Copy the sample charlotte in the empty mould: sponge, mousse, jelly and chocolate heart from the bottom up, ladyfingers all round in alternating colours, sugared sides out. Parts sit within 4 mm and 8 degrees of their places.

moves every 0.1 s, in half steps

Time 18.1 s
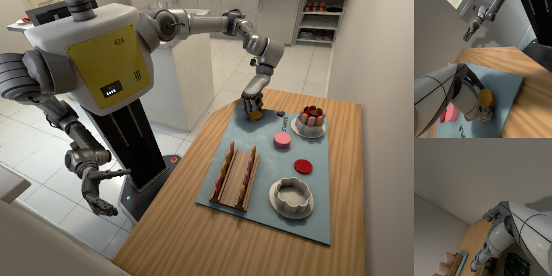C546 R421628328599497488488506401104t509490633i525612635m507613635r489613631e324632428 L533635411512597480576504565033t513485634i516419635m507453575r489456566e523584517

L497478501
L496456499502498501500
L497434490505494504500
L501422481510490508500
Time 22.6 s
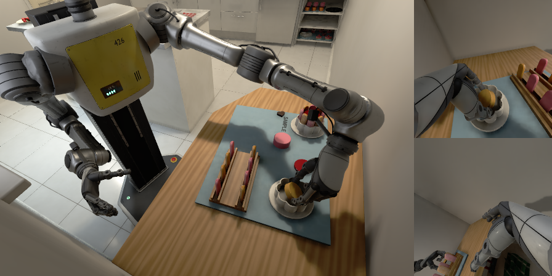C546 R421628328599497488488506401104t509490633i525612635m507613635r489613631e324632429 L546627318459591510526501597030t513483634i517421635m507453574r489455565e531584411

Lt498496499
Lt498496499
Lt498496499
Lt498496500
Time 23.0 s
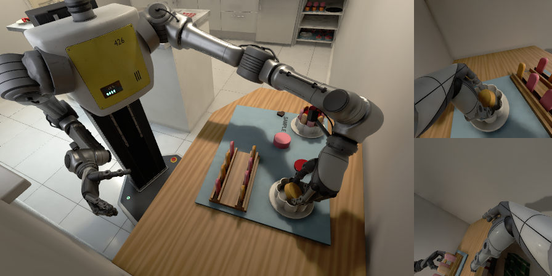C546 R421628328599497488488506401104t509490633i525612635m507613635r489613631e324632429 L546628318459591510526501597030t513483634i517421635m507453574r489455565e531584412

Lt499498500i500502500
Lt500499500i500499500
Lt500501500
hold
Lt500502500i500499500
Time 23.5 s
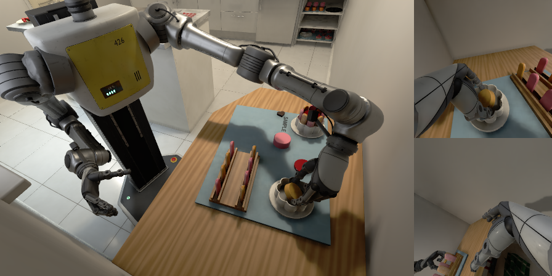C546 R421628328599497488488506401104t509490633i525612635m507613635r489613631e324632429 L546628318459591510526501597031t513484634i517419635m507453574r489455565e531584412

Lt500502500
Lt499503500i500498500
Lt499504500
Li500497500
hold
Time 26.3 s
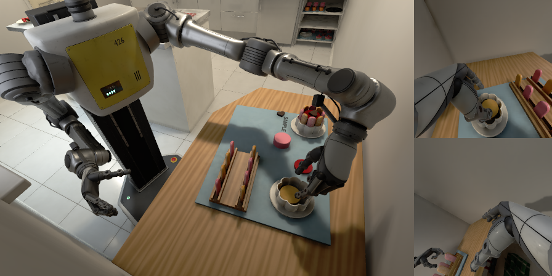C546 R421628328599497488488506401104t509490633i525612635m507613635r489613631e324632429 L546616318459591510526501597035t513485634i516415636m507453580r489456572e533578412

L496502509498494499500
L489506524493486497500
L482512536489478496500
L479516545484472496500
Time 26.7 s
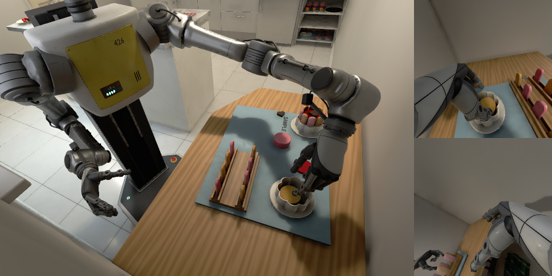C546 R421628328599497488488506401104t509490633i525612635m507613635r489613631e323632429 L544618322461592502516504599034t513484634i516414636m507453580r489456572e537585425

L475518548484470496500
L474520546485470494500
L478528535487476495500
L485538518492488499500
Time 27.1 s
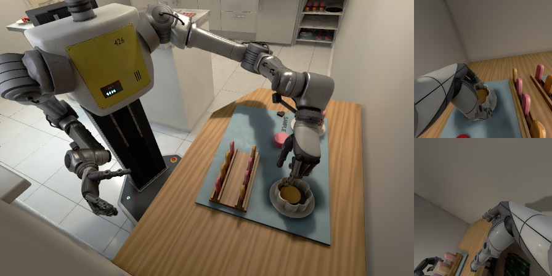C546 R421628328599497488488506401104t509490633i525612635m507613635r489613631e323632429 L539623330466593484496515599034t513484634i516414636m507453580r489456571e538597447

L492540505
L493532502
L495520502
L494514504
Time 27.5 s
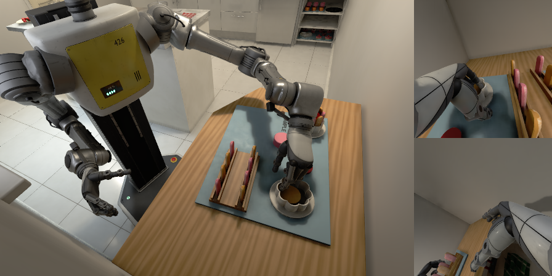C546 R421628328599497488488506401104t509490633i525612635m507613635r489613631e324632429 L538630331466592483494516598034t513484634i516414636m507453580r489456571e537601449

L497508501
L503502499
L505500498
L508500496
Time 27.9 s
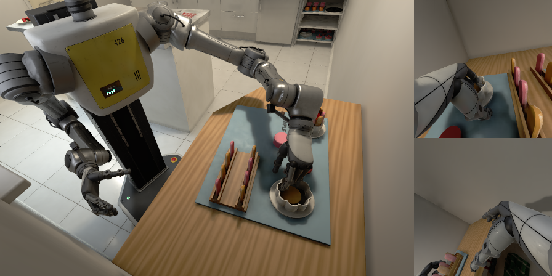C546 R421628328599497488488506401104t509490633i525612635m507613635r489613631e324632429 L539631331466592482494517598034t513484634i517414635m507453580r489456571e536602449

L505492498i499500500
L500478500
L496462499e511474498
L495450496502502501500e513466488
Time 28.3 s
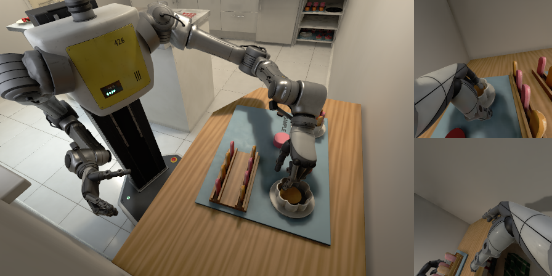C546 R421628328599497488488506401104t509490633i525612635m507613635r489613631e324632429 L540629331466592483494516598035t513484634i516414635m507453580r489456571e538599449

L504452484506510502500
L514464469511522504500
L519474456515530506500
L519478454517530506500
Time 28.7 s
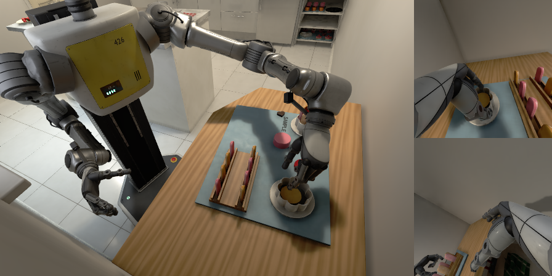C546 R421628328599497487488506401104t509490633i525612635m507613635r489613631e324632429 L542620327462592492505511599035t513484634i516414635m507453580r489456571e539589434

L515480459516528504500
L512482468512524502500
L507486481506516500500
L503492493503506499500
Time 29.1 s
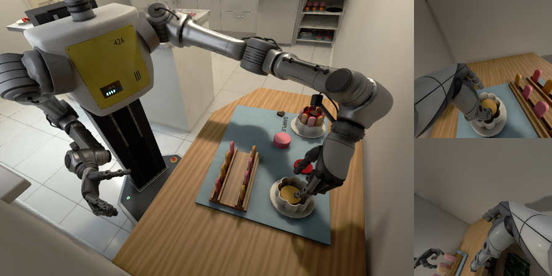C546 R421628328599497487488506401104t509490633i525612635m507613635r489613631e324632429 L545616319458590510525501597035t513484634i516414635m507453580r489456571e533578414

hold
hold
hold
hold
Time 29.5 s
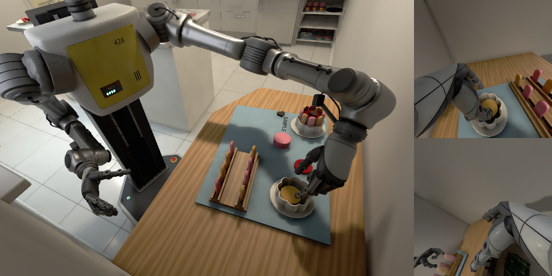C546 R421628328599497488488506401104t509490633i525612635m507613635r489613631e324632429 L546616319459591510526501597035t513484634i516414635m507453580r489456571e533578413

L493504514496490499500
L486510531491480496500
L482516547485472494500
L479516552483470494500
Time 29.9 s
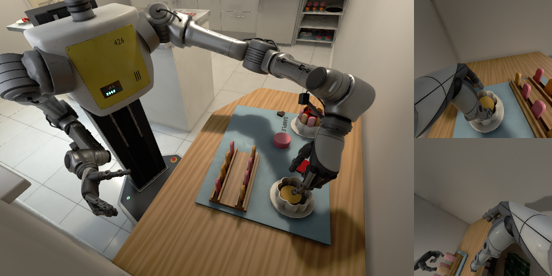C546 R421628328599497488488506401104t509490633i525612635m507613635r489613631e324632429 L544618322460592502516504599035t513484634i516414635m507453580r489456571e538586429

L475520550485470494500
L475524544485472494500
L481534527490482498500e498534563
L489542511496494500500
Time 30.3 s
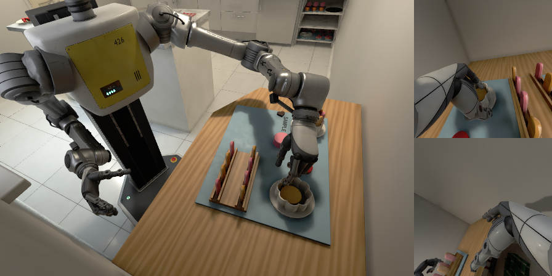C546 R421628328599497488488506401104t509490633i525612635m507613635r489613631e323632429 L540623331467593484496515599035t513484634i516414635m507453580r489456571e539595449

L495538502
L495526502500500500500
L493516502
L493510502
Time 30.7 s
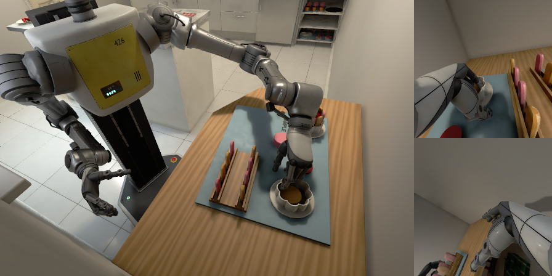C546 R421628328599497488488506401104t509490633i525612635m507613635r489613631e323632429 L539630332466593483494516599035t513484634i516414635m507453580r489456571e538599451

L500506500
L504504500i501500500
L507502498
L504498500
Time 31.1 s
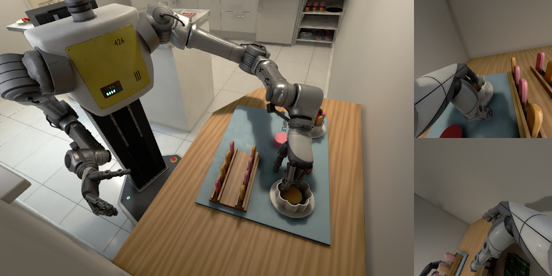C546 R421628328599497488488506401104t509490633i525612635m507613635r489613631e323632429 L539632332466593482494517598035t513484634i517414635m507453580r489456571e538599450

L502486501i500501500
L500470500
L498454495502502501500
L500446489504506501500
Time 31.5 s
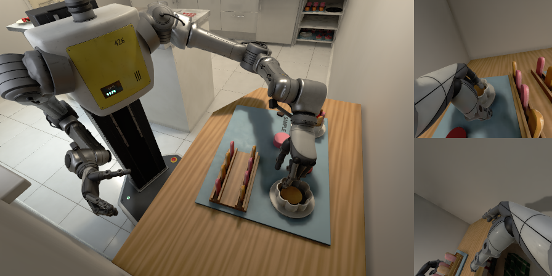C546 R421628328599497488488506401104t509490633i525612635m507613635r489613631e323632429 L540626331466593483495516599034t513484634i517414635m507453580r489456571e539596449

L507456475507516503500
L515470459513526505500
L518478451517530506500
L518478453515530506500
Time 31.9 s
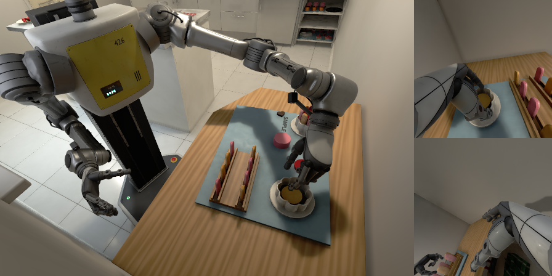C546 R421628328599497487488506401104t509490633i525612635m507613635r489613631e324632429 L543619324461592497511507599034t513484634i517414635m507453580r489456571e539587432

L514480463513526505500
L508484473510520502500
L503490486506510500500
hold
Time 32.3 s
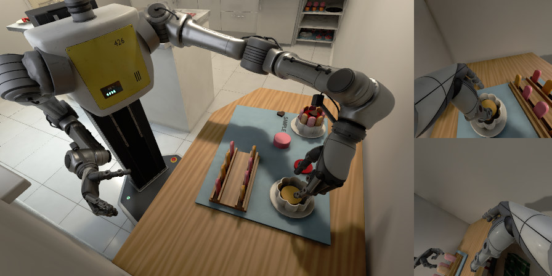C546 R421628328599497487488506401104t509490633i525612635m507613635r489613631e324632429 L545616319458590510526501597034t513484634i517414635m507453580r489456571e533577413

hold
hold
hold
hold
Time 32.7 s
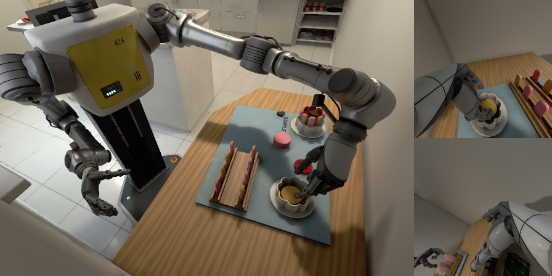C546 R421628328599497488488506401104t509490633i525612635m507613635r489613631e323632429 L546616318458590511526501597034t513484634i517414635m507453580r489456571e533577413

L493504514494490498500
L486510531489480496500
L482516547485472494500
L479518552483468494500
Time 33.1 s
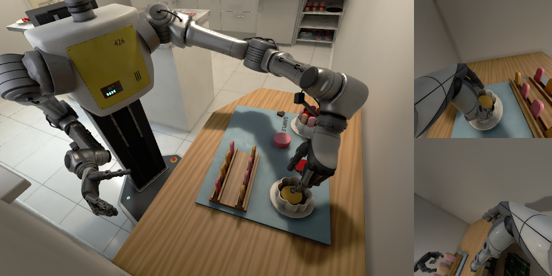C546 R421628328599497488488506401104t509490633i525612635m507613635r489613631e323632429 L544619323461592499513506599034t513484634i517414635m507453580r489456571e538585429

L475522550483470494500e514544616
L475526544485474494500e505536600
L481534527491484496500
L489542511496494500500
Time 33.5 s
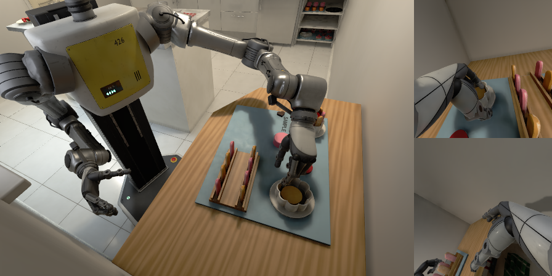C546 R421628328599496488488506401104t509490633i525612635m507613635r489613631e323632429 L539625332467593483495516599034t513484634i517414635m507453580r489456571e540593450

L495536502
L494524500500500500500
L493516502
L495512502
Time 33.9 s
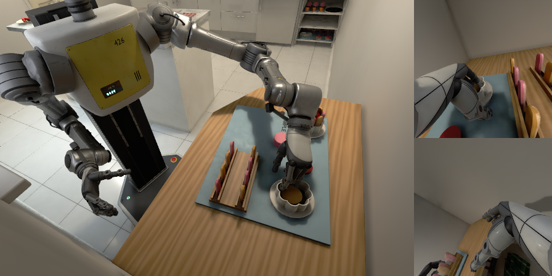C546 R421628328599497488488506401104t509490633i525612635m507613635r489613631e323632429 L538631332467593482494517598034t513484634i517414635m507453580r489456571e539597451

L502506501
L506500500i499500500
L506488500
L503472499
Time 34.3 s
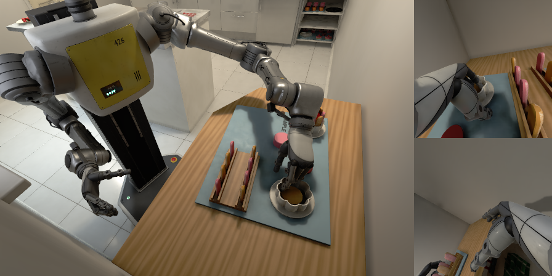C546 R421628328599497488488506401104t509490633i525612635m507613635r489613631e324632429 L540630332467593482494517598035t513484634i516414635m507453580r489456571e539597451

L500452496502502501500
L502446490504506501500
L510456474509516504500
L515470459515524506500
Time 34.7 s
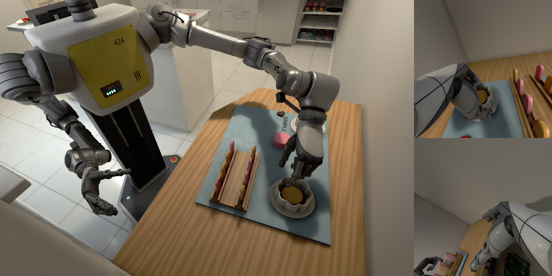C546 R421628328599497487488506401104t509490633i525612635m507613635r489613631e324632429 L541621328464593490502512599035t513484634i516414635m507453580r489456571e540591445

L518476451517530506500
L518478453515530506500
L512480462513526505500
L508484473510520502500
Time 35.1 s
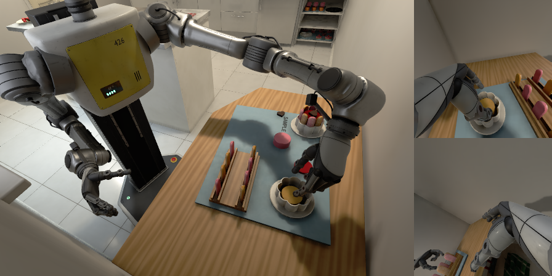C546 R421628328599497487488506401104t509490633i525612635m507613635r489613631e324632429 L545617320458591508523502597035t513484634i516414635m507453580r489456571e536580420

L505490487506512500500
hold
hold
hold
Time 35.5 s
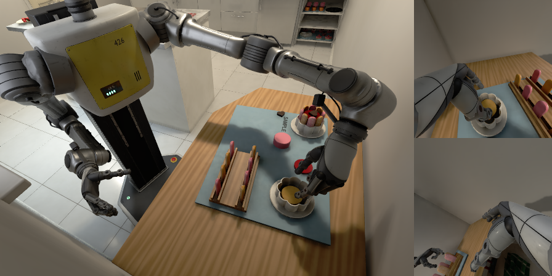C546 R421628328599497488488506401104t509490633i525612635m507613635r489613631e324632429 L546616319459590511526500597035t513484634i516414635m507453580r489456571e534576413

hold
hold
L492502504496488499500
L488504508494474498500
L486506514493468497500
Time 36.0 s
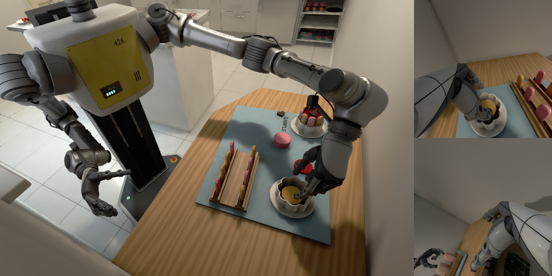C546 R421629328599497488488506401104t509490633i525612635m507613635r489613631e323632429 L545617319459591505517502599035t513484634i516414635m507453580r489456571e536580420

L482506515493464497500e523528581
L480508514493462497500
L480508514493462497500
L480508514493462495500
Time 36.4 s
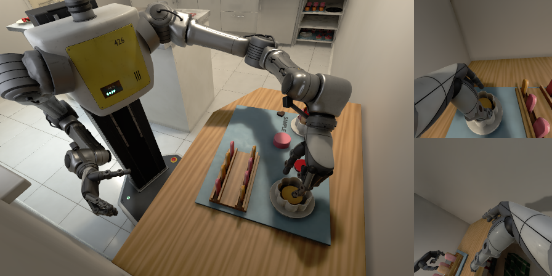C546 R421628328599497488488506401104t509490633i525612635m507613635r489613631e323632429 L541619321462592490489507599035t513484634i516414635m507453580r489456571e540585437

L478508513493462495500
L476508512493464495500
L479508511493464495500
L479510511494462493500
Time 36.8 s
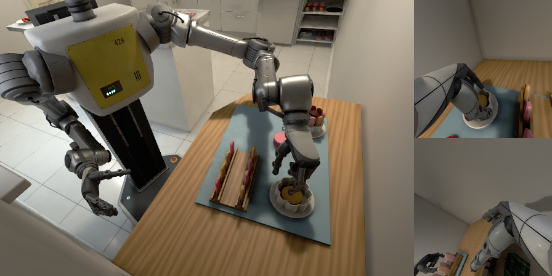C546 R421628328599497488488506401104t509490633i525612635m507613635r489613631e323632429 L538621323470593477466512593035t513484634i516414635m507453580r489456571e540592446

L479514509494464493500
L485528507496474494500
L490542503499486497500
L494538500
